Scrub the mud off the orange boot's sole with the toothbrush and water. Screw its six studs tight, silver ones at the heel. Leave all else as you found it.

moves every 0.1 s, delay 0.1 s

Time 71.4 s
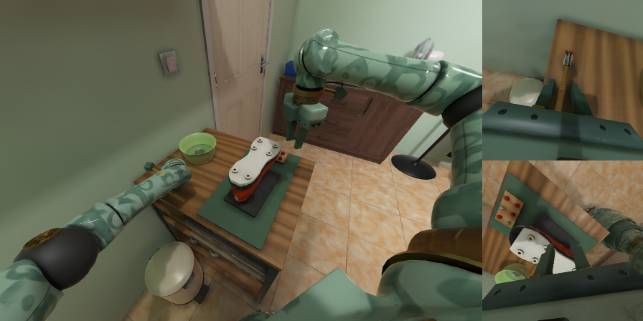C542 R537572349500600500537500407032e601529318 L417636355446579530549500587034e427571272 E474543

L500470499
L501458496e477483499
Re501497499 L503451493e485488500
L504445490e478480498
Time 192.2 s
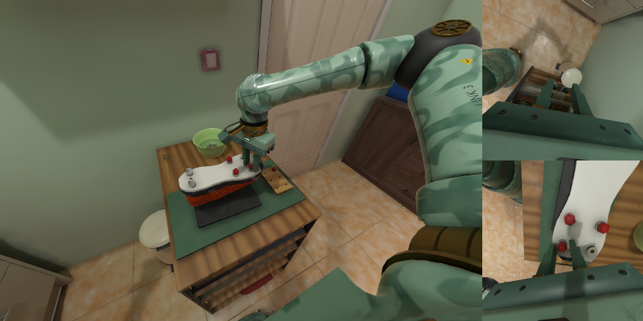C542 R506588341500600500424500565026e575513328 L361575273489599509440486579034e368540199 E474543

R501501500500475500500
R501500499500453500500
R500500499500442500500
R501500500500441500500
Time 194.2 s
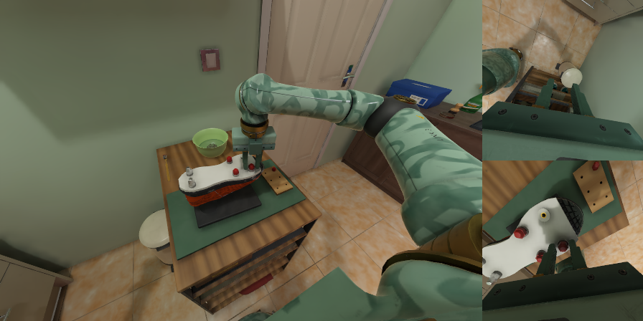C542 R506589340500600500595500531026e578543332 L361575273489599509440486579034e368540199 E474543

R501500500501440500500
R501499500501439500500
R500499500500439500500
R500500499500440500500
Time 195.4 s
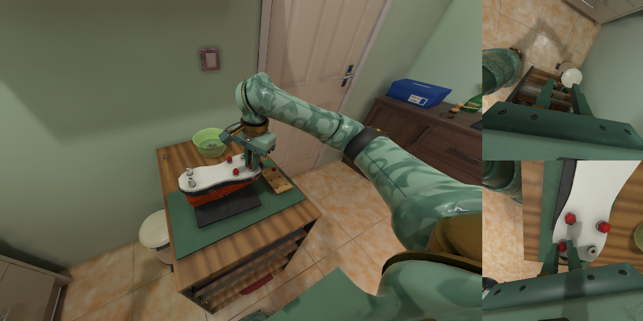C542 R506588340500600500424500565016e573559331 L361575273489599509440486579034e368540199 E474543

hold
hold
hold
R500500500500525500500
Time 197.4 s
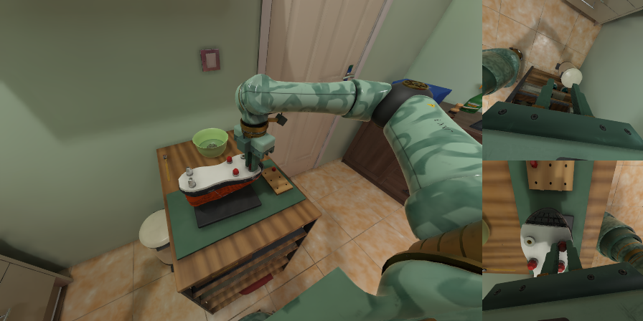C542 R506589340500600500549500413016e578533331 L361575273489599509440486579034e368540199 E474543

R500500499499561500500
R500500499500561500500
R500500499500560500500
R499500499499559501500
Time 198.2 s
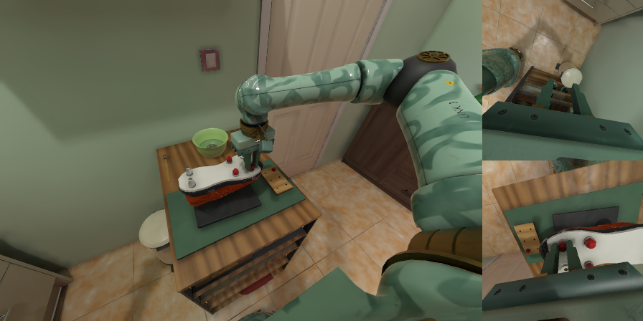C542 R506589340501600500404501473016e576521330 L361575273489599509440486579034e367540199 E474543

R499500499500560501500
R499500499500559500500
R499500499499556501500
R499500499500535501500
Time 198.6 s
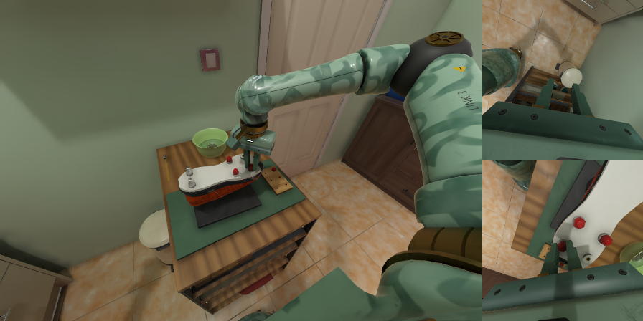C542 R506589341500600500417500556016e575515328 L361575273489599509440486579034e367540199 E474543

R499500499500513500510
hold
hold
hold
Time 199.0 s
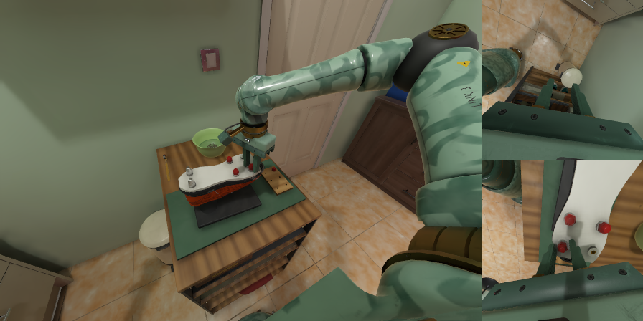C542 R506589340500600500424500566026e575514328 L361575273489599509440486579034e368540199 E474543

hold
hold
R501500500500475500500
R501500500500450500500
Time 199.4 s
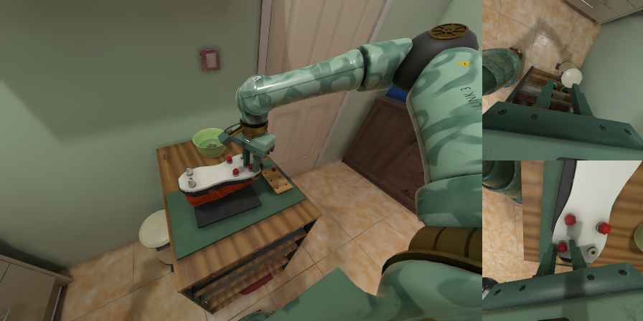C542 R506589340500600500421500562026e575514328 L361575273489599509440486579034e368540199 E474543

R501500500500441500500
R500499500501440500500
R500499500501440500500
R500500499500440500500
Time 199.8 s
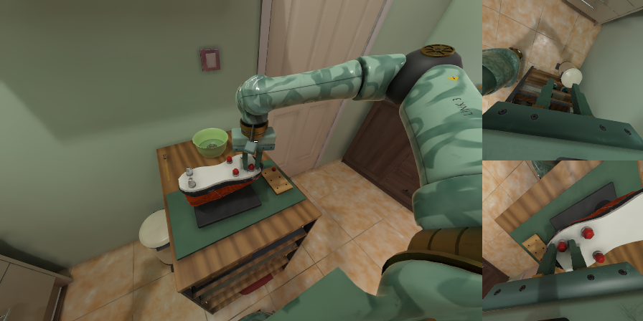C542 R506589340500600500405500469026e577522330 L361575273489599509440486579034e368540199 E474543

R501500500500440500500
R501500500500440500500
R500500499500440500500
R500500499501440500500
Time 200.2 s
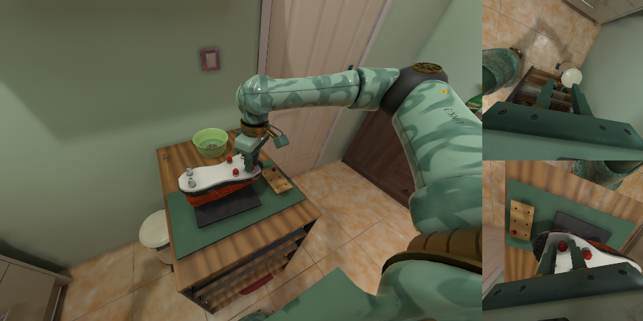C542 R506589340500600500455500411026e578527330 L361575273489599509440486579034e368540199 E474543

R500500500501440500500
R501500500500440500500
R501500500500440500500
R500499499501440500500
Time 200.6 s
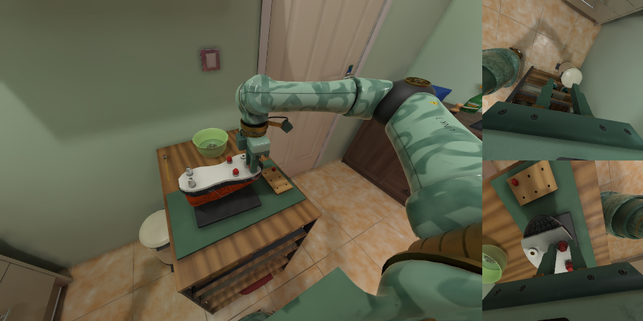C542 R506589340500600500542500409026e578533331 L361575273489599509440486579034e368540199 E474543

R500499499501440500500
R500500499501440500500
R500500500501440500500
R500500500501440500500
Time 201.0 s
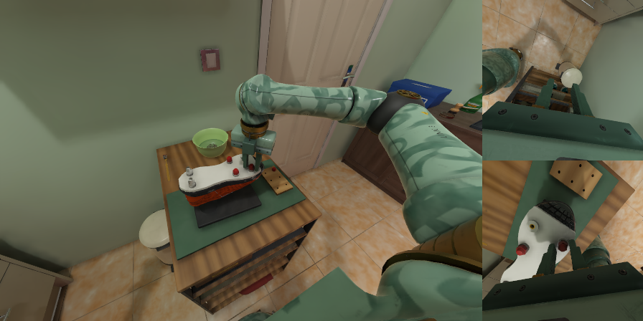C542 R506589340500600500597500475026e578539332 L361575273489599509440486579034e368540199 E474543

R501500500500439499500
R501500500500439499500
R500500500500441500500
R500500499500440500500
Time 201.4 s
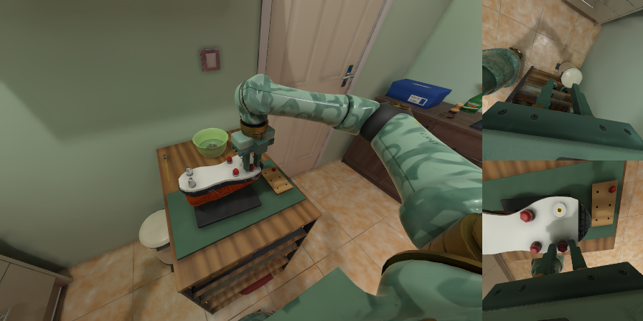C542 R506589340500600500572500569026e577546332 L361575273489599509440486579034e368540199 E474543

R500500499501439500500
R500500499501439500500
R501500500500440500500
R501499500500441500500
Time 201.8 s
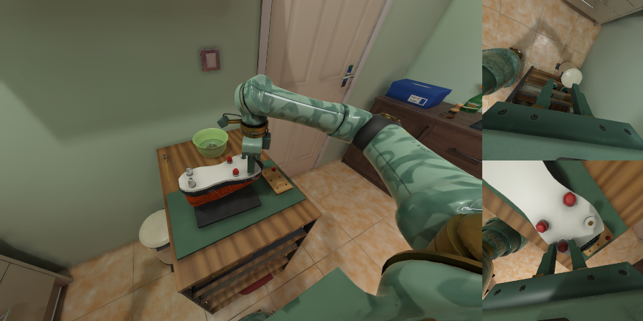C542 R506589340500600500490500600026e576553331 L361575273489599509440486579034e368540199 E474543

R500499500500440500500
R500500499500444500500e493518498
R500500499500465500500
R500500500500488499474
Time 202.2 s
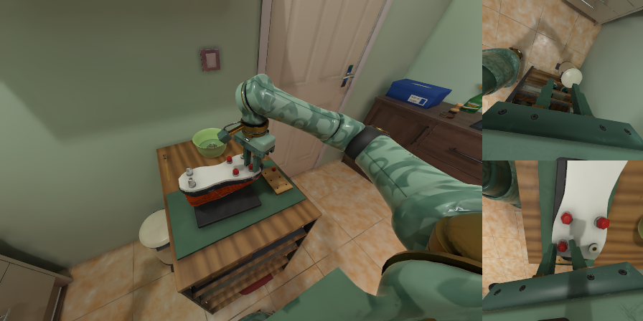C542 R506589340500600500427500568026e574558331 L361575273489599509440486579034e368540199 E474543

hold
hold
hold
hold
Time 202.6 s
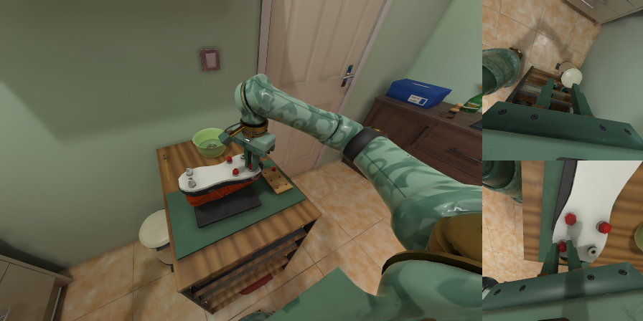C542 R506589340500600500424500565016e573559331 L361575273489599509440486579034e368540199 E474543

hold
R500500500500525500500
R500500500500550501500
R500500500500559500500
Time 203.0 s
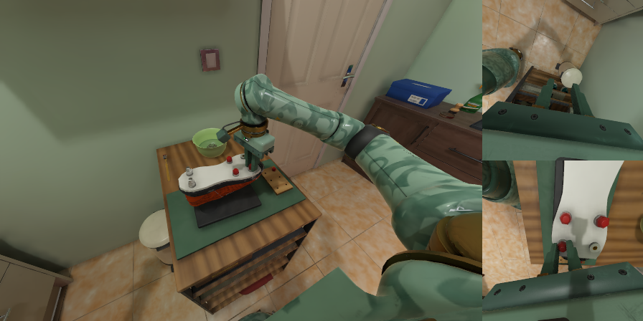C542 R506589341500600500452500588016e574556331 L361575273489599509440486579034e367540199 E474543

R500500500500559500500e506486501
R500500500500560500500
R500500500500559500500
R500500500500559500500
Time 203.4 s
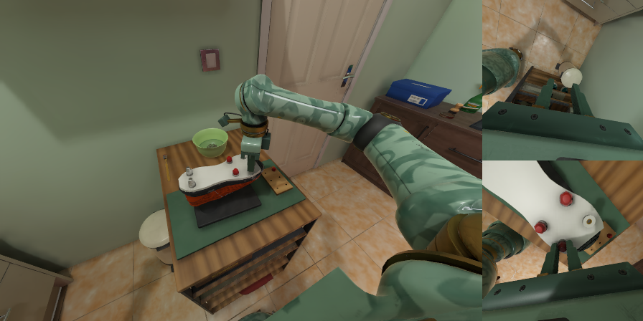C542 R506589341500600500527500596016e576551331 L361575273489599509440486579034e367540199 E474543

R500500500500561500500
R500500499500560500500
R500500499500560500500
R500500499500559500500
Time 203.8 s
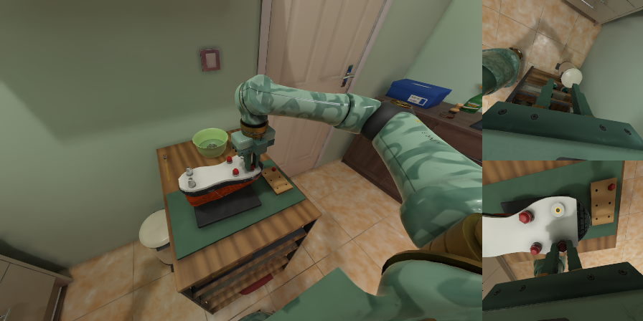C542 R506589340500600500593500538016e577544332 L361575273489599509440486579034e367540199 E474543

R500500499500559500500
R500500499499559501500
R500500499499560501500
R500500499499559500500
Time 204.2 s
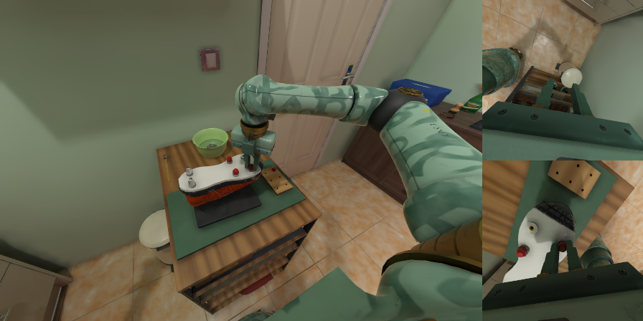C542 R506589340500600500588500452016e578538332 L361575273489599509440486579034e368540199 E474543

R500500499499560500500
R500500499500560500500
R500500499499559500500
R499500499499559501500
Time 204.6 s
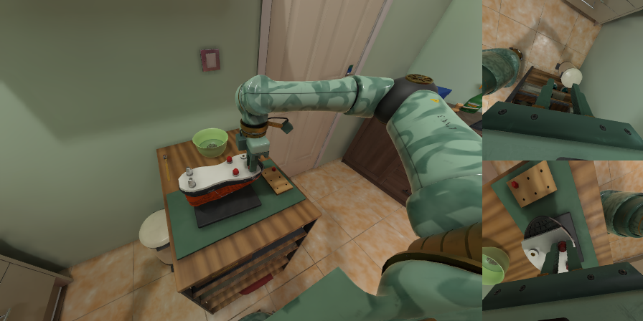C542 R506589340500600500507500400016e578531331 L361575273489599509440486579034e368540199 E474543

R499500499500560500500
R499500499499561500500
R500500499499559501500
R500500499500560501500
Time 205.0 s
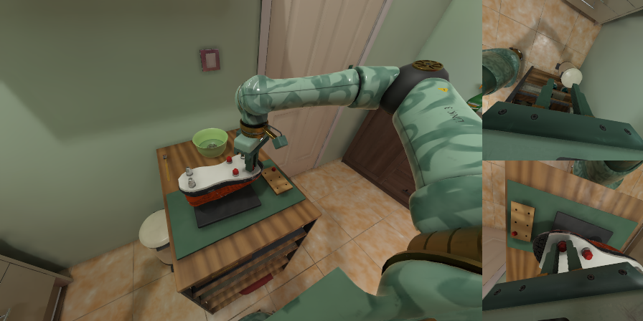C542 R506589340500600500434500424016e577526330 L361575273489599509440486579034e367540199 E474543

R499500499500560500500
R499500499499560500500
R499500499499560501500
R499500499500560501500
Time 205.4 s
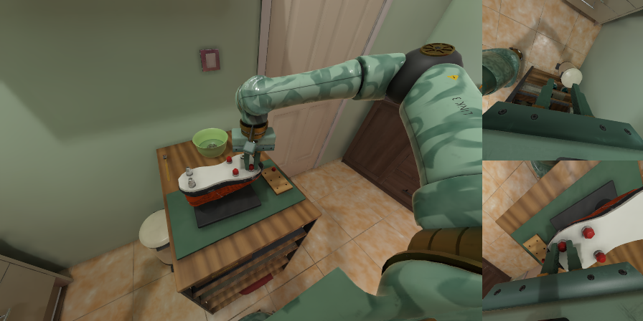C542 R506589341501600500400501504016e576520329 L361575273489599509440486579034e367540199 E474543

R499500499500559501500
R499500499499559501500
R499500499499556501500e493482495
R500500500500536500500
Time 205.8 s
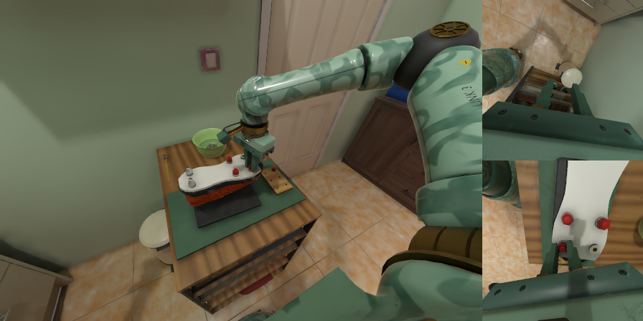C542 R506589340500600500439500579017e575514328 L361575273489599509440486579034e367540199 E474543

hold
hold
hold
R500500500500501500510
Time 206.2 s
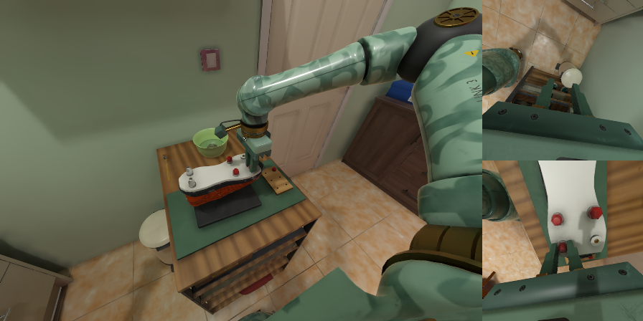C542 R506589340500600500457500590018e573510327 L361575273489599509440486579034e368540199 E474543

R500500500500501500508
hold
hold
hold
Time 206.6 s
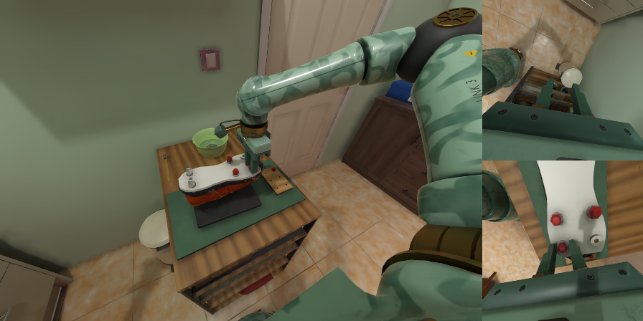C542 R506590340500600500458500591026e573510327 L361575273489599509440486579034e368540199 E474543

hold
hold
R501488501500476500500
R504477504500452500510
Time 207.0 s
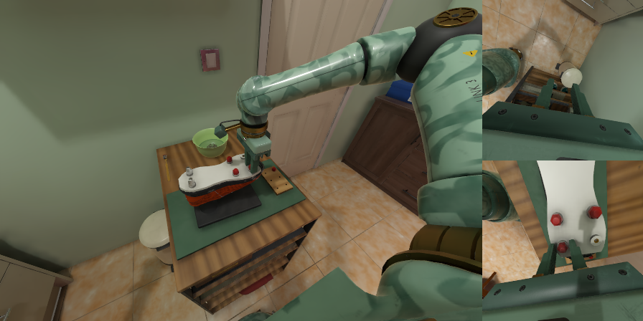C542 R506588341500600500446500584026e574510327 L361575273489599509440486579034e368540199 E474543

R512478515501442500500
R521486526501442500500
R527493535500441500500
R530497539500442500500
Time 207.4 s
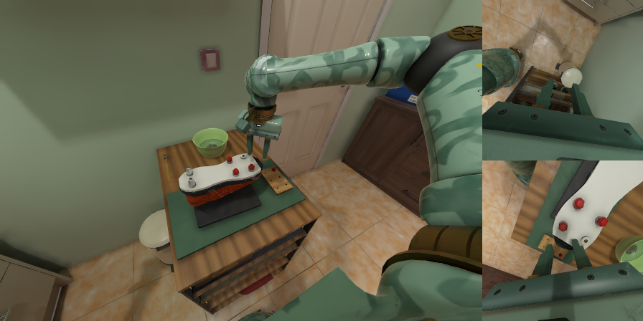C542 R513581351500600500401500514036e582517327 L361575273489599509440486579034e368540199 E474543

R531499540501441500500
R530502539501441500500
R528512537501441499500
R525523533502442499500
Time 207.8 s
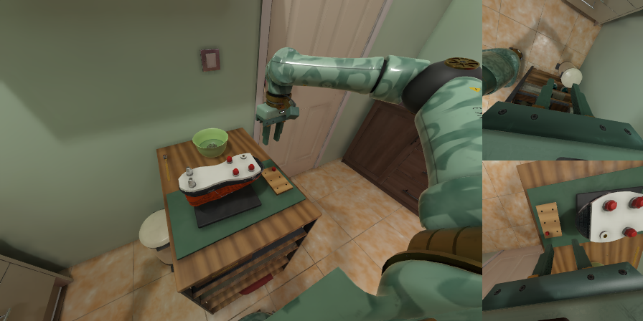C542 R526583367500600499425499433036e586527327 L361575273489599509440486579034e367540199 E474543

R520534527502442500500
R515541520501442500500e499525503
R511546515501441499500
R507547511502442500500
